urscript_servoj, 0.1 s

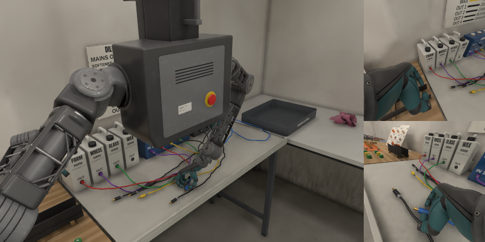R joints 36 64 -120 110 -66 -24 142, 168 -188 -1, -19 35 -92, 88 48 0, 11, tips 17 29 106, 18 66 108, 7 44 75, -10 40 66. L joints -50 51 24 141 60 -57 29, 300 274 249, -20 -41 -89, -98 8 18, 11, tips 17 -29 106, 17 -66 108, 7 -43 74, -10 -40 66. Torso joints 545. Base. Camera -588 515 789, 68 -62 -39, -69 -73 -3
servoj([0.6247, 1.1206, -2.0865, 1.9171, -1.1585, -0.4193, 2.4834]) # right
rq_move(226) # right
set_thumb([0.017, 0.029, 0.106]) # right
set_index([0.018, 0.066, 0.108]) # right
set_middle([0.007, 0.044, 0.075]) # right
set_ring([-0.010, 0.040, 0.066]) # right
servoj([-0.8674, 0.8925, 0.4241, 2.4610, 1.0520, -0.9937, 0.5128]) # left
rq_move(227) # left
set_thumb([0.017, -0.029, 0.106]) # left
set_index([0.017, -0.066, 0.108]) # left
set_middle([0.007, -0.043, 0.074]) # left
set_ring([-0.010, -0.040, 0.066]) # left
set_torso([0.545])
set_base([0.000, 0.000, 0.0000])

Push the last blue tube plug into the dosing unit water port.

servoj([0.6174, 1.0987, -2.0747, 1.9074, -1.1069, -0.4502, 2.4724]) # right
rq_move(225) # right
set_thumb([0.018, 0.029, 0.106]) # right
set_ring([-0.010, 0.041, 0.065]) # right
servoj([-0.8674, 0.8927, 0.4247, 2.4600, 1.0529, -0.9932, 0.5117]) # left
rq_move(226) # left
set_thumb([0.016, -0.029, 0.106]) # left
set_index([0.017, -0.065, 0.108]) # left
set_middle([0.007, -0.044, 0.073]) # left
set_ring([-0.010, -0.040, 0.065]) # left
